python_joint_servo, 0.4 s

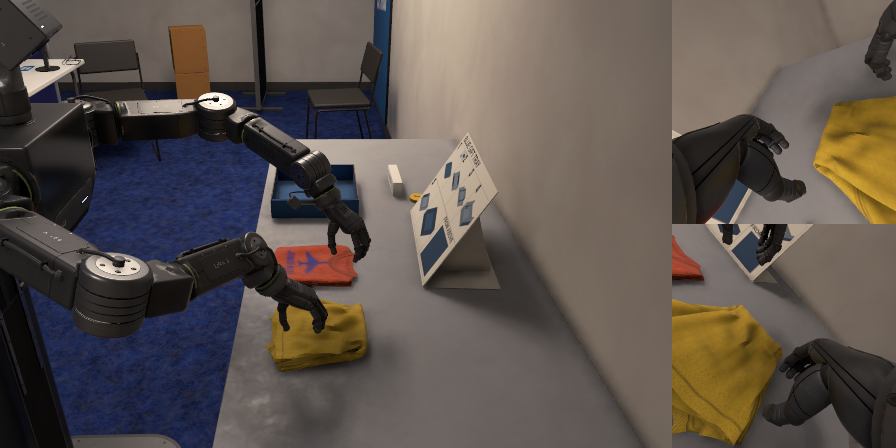R joints 81 39 -101 101 42 -58 71, 571 -116 98, 1 -1 -100, 99 15 1, 44, tips 13 11 105, 18 68 105, 3 67 105, -10 68 102, -23 69 92. L joints 89 24 -104 68 84 -40 16, 667 73 149, 1 0 -100, -84 54 -1, 45, tips 13 -11 105, 17 -68 105, 3 -68 106, -11 -68 102, -23 -70 92. Torso joints 743. Base. Camera 608 -1049 808, 3 89 -46, 100 -3 1
right.servo_j([1.412, 0.676, -1.767, 1.757, 0.739, -1.005, 1.242])
right.gripper.move(0.044)
right.move_thumb(0.013, 0.011, 0.105)
right.move_index(0.018, 0.068, 0.105)
right.move_middle(0.003, 0.067, 0.105)
right.move_ring(-0.010, 0.068, 0.102)
right.move_little(-0.023, 0.069, 0.092)
left.servo_j([1.554, 0.423, -1.808, 1.189, 1.470, -0.700, 0.282])
left.gripper.move(0.045)
left.move_thumb(0.013, -0.011, 0.105)
left.move_index(0.017, -0.068, 0.105)
left.move_middle(0.003, -0.068, 0.106)
left.move_ring(-0.011, -0.068, 0.102)
left.move_little(-0.023, -0.070, 0.092)
torso.move(0.743)
base.move(0.000, 0.000, 0.000)

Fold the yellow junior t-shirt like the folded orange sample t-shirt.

right.servo_j([1.414, 0.718, -1.787, 1.878, 0.692, -1.097, 1.367])
right.move_thumb(0.012, 0.011, 0.105)
right.move_index(0.018, 0.069, 0.105)
left.servo_j([1.572, 0.469, -1.788, 1.242, 1.504, -0.724, 0.221])
left.move_thumb(0.013, -0.010, 0.105)
left.move_index(0.018, -0.068, 0.106)
